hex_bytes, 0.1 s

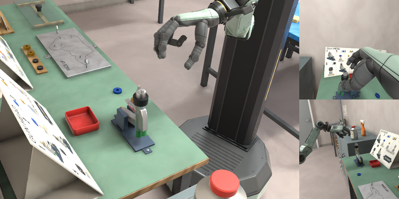R 94 459 814, -32 80 -51, -94 -35 3, 58, tips 19 17 149, 31 94 150, 8 95 150, -13 48 80. Base. Camera 747, 3 60 80, 100 -5 0

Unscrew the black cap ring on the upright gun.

76F85E81E7AC82D8997DD800800800800800800800800800800800800800800800
